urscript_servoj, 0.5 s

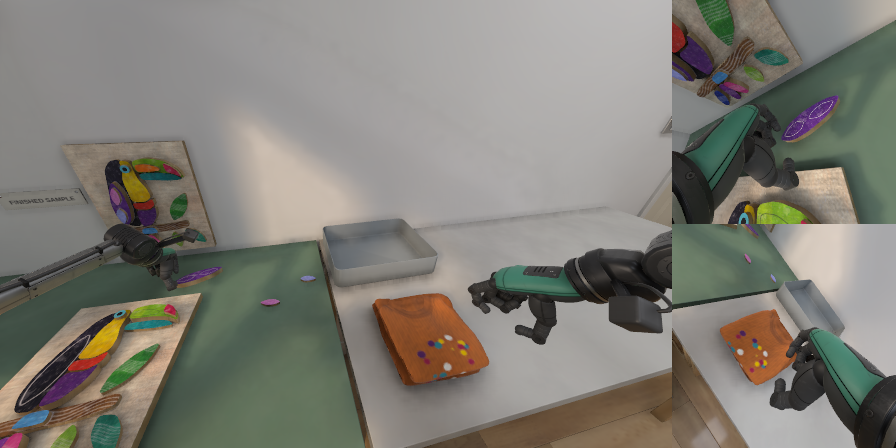R joints 58 92 -47 126 96 -55 -6, 435 -270 949, 0 0 -100, 77 64 0, 23, tips 17 21 107, 16 73 107, 6 43 74, -10 41 66, -21 39 59. L joints 77 62 -73 72 55 -58 48, 633 480 842, -2 -1 -100, -86 -50 2, 30, tips 16 -16 107, 16 -78 108, 6 -43 74, -10 -40 66, -22 -39 60. Torso joints 213. Base. Camera 167 4 1289, 88 4 -48, 4 -100 -1
servoj([1.0207, 1.5978, -0.8150, 2.2042, 1.6754, -0.9539, -0.1035]) # right
rq_move(194) # right
set_thumb([0.017, 0.021, 0.107]) # right
set_index([0.016, 0.073, 0.107]) # right
set_middle([0.006, 0.043, 0.074]) # right
set_ring([-0.010, 0.041, 0.066]) # right
set_little([-0.021, 0.039, 0.059]) # right
servoj([1.3458, 1.0762, -1.2697, 1.2574, 0.9534, -1.0134, 0.8410]) # left
rq_move(175) # left
set_thumb([0.016, -0.016, 0.107]) # left
set_index([0.016, -0.078, 0.108]) # left
set_middle([0.006, -0.043, 0.074]) # left
set_ring([-0.010, -0.040, 0.066]) # left
set_little([-0.022, -0.039, 0.060]) # left
set_torso([0.213])
set_base([0.000, 0.000, 0.0000])

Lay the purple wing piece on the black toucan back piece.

servoj([1.0202, 1.5986, -0.8156, 2.2049, 1.6762, -0.9524, -0.1037]) # right
set_thumb([0.017, 0.020, 0.107]) # right
set_ring([-0.010, 0.041, 0.065]) # right
servoj([1.4048, 0.8150, -1.2679, 0.9421, 0.8834, -1.0243, 0.8493]) # left
rq_move(174) # left
set_thumb([0.016, -0.015, 0.107]) # left
set_index([0.016, -0.079, 0.107]) # left
set_middle([0.007, -0.043, 0.074]) # left
set_ring([-0.010, -0.040, 0.065]) # left
set_little([-0.021, -0.039, 0.060]) # left
set_base([0.000, 0.000, -0.0003])
